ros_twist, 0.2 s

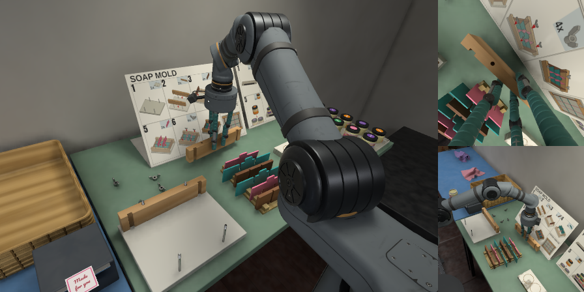R 624 -294 59, 0 0 -100, 100 -9 0, 33. Base. Camera 163 255 539, 52 -64 -57, -74 -67 8

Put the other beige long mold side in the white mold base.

twist: {linear: {x: 0.001, y: 0.001, z: 0.146}, angular: {x: 0.00, y: 0.00, z: 0.00}}
gripper: {position: 0.000}
cmd_vel: {linear: {x: 0.000, y: 0.000}, angular: {z: 0.00}}
